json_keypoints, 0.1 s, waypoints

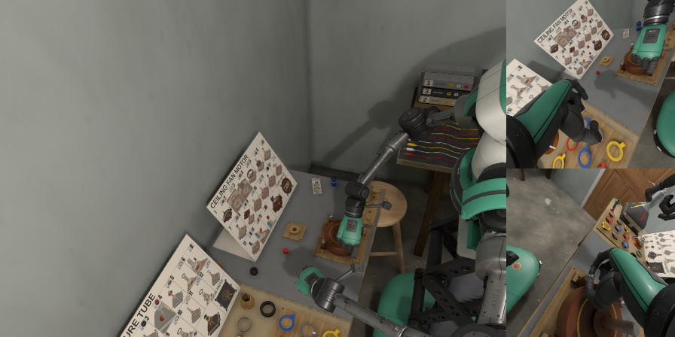R 351 74 59, -1 0 -100, -5 100 0, 2, tips 18 35 106, 20 59 108, 6 45 63, -10 43 56, -22 42 51. L 400 319 188, -11 -14 -98, -82 58 1, 31, tips 16 -15 107, 16 -78 108, 6 -44 75, -10 -40 66, -22 -39 59. Base. Camera 238 836 1235, 37 -62 -70, -91 -39 -13
{"right": {"points": [351.9, 73.7, 178.9, 351.3, 63.0, 58.9, 350.2, 84.7, 58.9], "thumb": [18.0, 35.1, 106.3], "index": [20.1, 58.5, 107.9], "middle": [6.3, 45.3, 63.2], "ring": [-9.9, 42.8, 55.9], "little": [-21.9, 41.9, 50.9]}, "left": {"points": [413.6, 336.2, 306.3, 379.7, 334.1, 188.5, 421.2, 304.7, 188.0], "thumb": [15.7, -15.1, 107.2], "index": [15.8, -78.5, 107.6], "middle": [6.5, -43.6, 74.6], "ring": [-9.9, -40.1, 66.2], "little": [-21.5, -38.9, 59.4]}, "base": [0.0, 0.0, 0.000]}

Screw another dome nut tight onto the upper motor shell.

{"right": {"points": [350.1, 73.9, 178.9, 345.5, 64.1, 59.0, 351.9, 83.1, 58.9], "thumb": [19.3, 47.0, 99.7], "index": [20.8, 46.9, 101.5], "middle": [6.4, 44.8, 62.6], "ring": [-10.3, 42.5, 56.1], "little": [-21.3, 41.1, 51.5]}, "left": {"points": [413.6, 335.9, 306.7, 379.5, 334.0, 188.9, 421.5, 304.3, 188.4], "thumb": [15.8, -15.2, 108.0], "index": [15.7, -78.3, 108.4], "middle": [5.7, -44.1, 74.6], "ring": [-10.0, -40.7, 65.8], "little": [-20.8, -38.7, 59.8]}, "base": [-0.1, -0.2, -0.001]}
